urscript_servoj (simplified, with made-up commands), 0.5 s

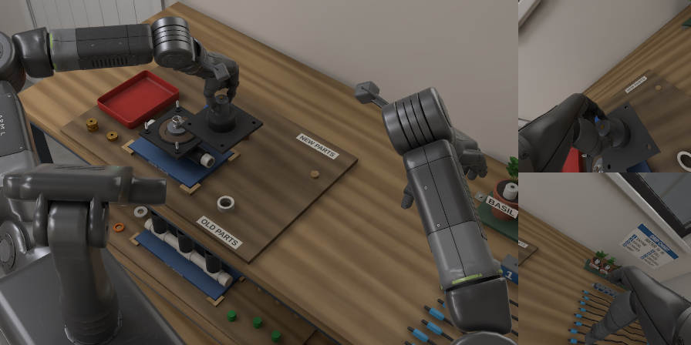R joints 117 27 -76 85 -103 96 -124, 544 -99 330, 0 0 -100, 100 0 0, 96, tips 15 -12 123, 21 106 124, 4 106 125, -13 107 122, -28 104 102. L joints -26 116 36 105 86 -60 46, 503 389 195, -1 1 -100, -99 -17 1, 13, tips 15 -27 124, 16 -65 125, 6 -45 63, -10 -42 57, -22 -41 51. Torso joints 256. Base. Camera -89 -452 1061, 44 53 -72, 77 -64 0
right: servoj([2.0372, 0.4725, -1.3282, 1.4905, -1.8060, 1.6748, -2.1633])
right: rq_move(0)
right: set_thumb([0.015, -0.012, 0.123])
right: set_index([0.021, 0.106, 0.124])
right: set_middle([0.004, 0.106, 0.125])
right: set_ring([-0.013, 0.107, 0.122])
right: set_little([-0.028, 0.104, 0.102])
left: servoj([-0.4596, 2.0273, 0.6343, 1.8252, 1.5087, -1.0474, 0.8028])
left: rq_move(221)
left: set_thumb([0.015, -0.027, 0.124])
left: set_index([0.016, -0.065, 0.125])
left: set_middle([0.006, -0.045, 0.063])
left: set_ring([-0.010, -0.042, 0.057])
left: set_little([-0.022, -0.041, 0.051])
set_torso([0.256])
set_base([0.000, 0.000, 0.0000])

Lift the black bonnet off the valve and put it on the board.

right: servoj([2.0375, 0.4714, -1.3282, 1.4935, -1.8058, 1.6758, -2.1596])
left: servoj([-0.7606, 2.2597, 0.6644, 1.8175, 1.3185, -0.8448, 1.1724])
left: rq_move(255)
left: set_thumb([0.018, -0.052, 0.116])
left: set_index([0.019, -0.043, 0.117])
left: set_ring([-0.011, -0.042, 0.057])
left: set_little([-0.021, -0.041, 0.052])
set_base([0.000, 0.000, -0.0001])
